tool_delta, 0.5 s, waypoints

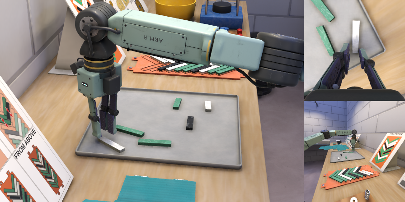R -107 545 922, 1 100 0, -67 0 -74, 21. Base. Camera 586, 0 46 89, 100 -1 0

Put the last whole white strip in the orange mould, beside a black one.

R499501516499500501499
